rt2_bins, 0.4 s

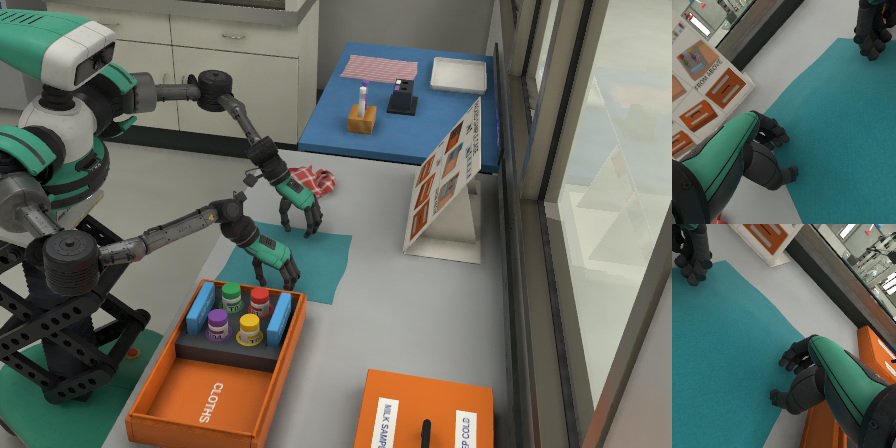R 610 -104 18, 1 0 -100, 99 16 1, 38, tips 15 20 124, 21 73 125, 4 73 125, -12 74 122, -27 76 109. L 611 114 17, 1 0 -100, -98 18 -1, 38, tips 15 -20 124, 21 -73 126, 4 -73 125, -13 -74 122, -28 -76 109. Base. Camera 948 -1320 1014, -14 82 -55, 98 19 4

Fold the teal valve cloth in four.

0 128 128 127 128 128 128 171 128 132 128 128 124 128 129 124 128 128 123 128 128 125 128 128 128 126 128 128 128 171 128 124 128 128 133 128 128 132 128 128 132 128 128 132 128 128 128 128
